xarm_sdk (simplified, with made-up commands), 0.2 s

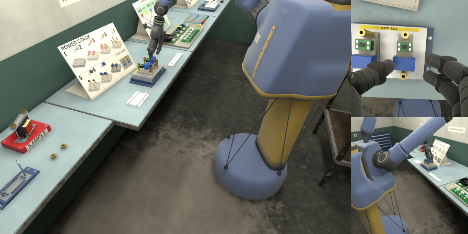R 720 -189 957, 18 -9 -98, -44 -90 0, 47, tips 0 -35 177, 15 34 178, -15 34 178. Base. Camera 750 1185 1579, -10 -77 -63, -99 11 3
arm.set_servo_cartesian([719.8, -188.5, 956.6, 179.8, -11.9, -26.1])
arm.set_gripper_position(262)
arm.move_thumb(0.0, -35.4, 176.6)
arm.move_index(15.2, 34.0, 178.3)
arm.move_middle(-15.2, 34.0, 177.9)
base.move(0.0, 0.0, 0.0)

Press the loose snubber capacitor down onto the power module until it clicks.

arm.set_servo_cartesian([711.4, -207.0, 955.0, 180.1, -9.3, -26.2])
arm.set_gripper_position(261)
arm.move_thumb(0.0, -35.6, 176.6)
arm.move_index(15.2, 33.8, 178.2)
arm.move_middle(-15.2, 34.2, 177.8)
base.move(0.1, 0.1, 0.0)
